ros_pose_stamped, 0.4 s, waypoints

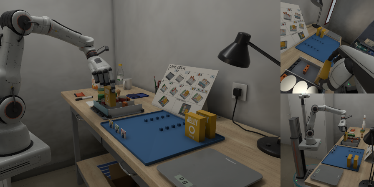R 585 -11 162, 20 -5 -98, -25 -97 0, 55, tips 22 14 176, 21 117 178, 9 64 89, -14 61 79, -31 60 72. Base. Camera -159 -1023 423, 68 69 -23, 71 -70 -2
pose: {position: {x: 0.5849, y: -0.0111, z: 0.1621}, orientation: {x: 0.987, y: -0.123, z: 0.103, w: 0.013}}
gripper: {position: 0.0550}
thumb: {thumb_x: 0.0224, thumb_y: 0.0142, thumb_z: 0.1764}
index: {index_x: 0.0214, index_y: 0.1171, index_z: 0.1781}
middle: {middle_x: 0.0088, middle_y: 0.0640, middle_z: 0.0887}
ring: {ring_x: -0.0144, ring_y: 0.0607, ring_z: 0.0792}
little: {little_x: -0.0313, little_y: 0.0596, little_z: 0.0721}
base: {forward: 0.0000, left: 0.0000, turn_left: 0.000}

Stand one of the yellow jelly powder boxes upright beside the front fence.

pose: {position: {x: 0.5826, y: -0.0138, z: 0.1490}, orientation: {x: 0.987, y: -0.119, z: 0.106, w: 0.010}}
gripper: {position: 0.0397}
thumb: {thumb_x: 0.0233, thumb_y: 0.0272, thumb_z: 0.1756}
index: {index_x: 0.0224, index_y: 0.1042, index_z: 0.1772}
middle: {middle_x: 0.0088, middle_y: 0.0640, middle_z: 0.0886}
ring: {ring_x: -0.0146, ring_y: 0.0612, ring_z: 0.0786}
little: {little_x: -0.0304, little_y: 0.0591, little_z: 0.0726}
base: {forward: 0.0000, left: 0.0001, turn_left: 0.000}
